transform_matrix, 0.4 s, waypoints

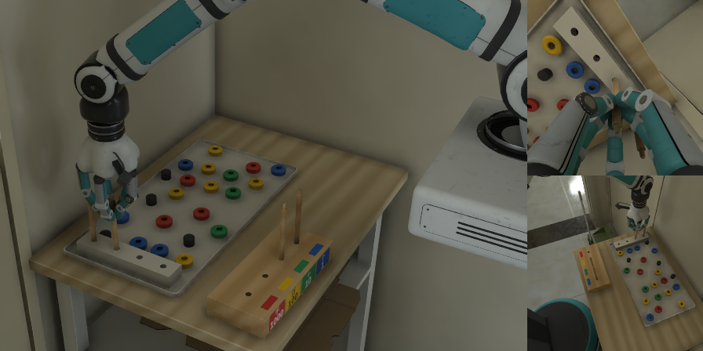R 686 194 118, 0 0 -100, 100 -3 0, 8, tips 0 -11 148, 13 -4 148, 8 10 148, -7 10 148, -10 -3 149. Base. Camera -53 1099 915, 38 -76 -53, -89 -46 3
matrix: 0.033 0.999 -0.001 0.686 0.999 -0.033 0.000 0.194 0.000 -0.001 -1.000 0.118; gripper: 0.008; thumb: 0.000 -0.011 0.148; index: 0.013 -0.004 0.148; middle: 0.008 0.010 0.148; ring: -0.007 0.010 0.148; little: -0.010 -0.003 0.149
base: 0.000 0.000 0.000

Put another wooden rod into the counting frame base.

matrix: 0.047 0.999 -0.003 0.684 0.999 -0.047 0.004 0.193 0.004 -0.003 -1.000 0.154; gripper: 0.000; thumb: 0.000 0.006 0.138; index: -0.009 0.002 0.134; middle: -0.005 -0.008 0.134; ring: 0.007 -0.009 0.134; little: 0.015 0.005 0.134
